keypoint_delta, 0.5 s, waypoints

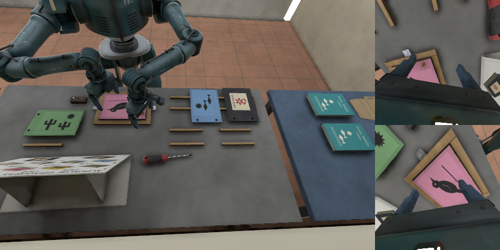R -302 640 505, 1 100 -1, 44 1 90, 100. L -140 641 424, 0 100 1, -44 1 -90, 100. Base. Camera 1583, 6 85 52, 100 -7 0

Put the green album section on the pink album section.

R543499520455500537544499462 L485499458456499536546500460 B500500500
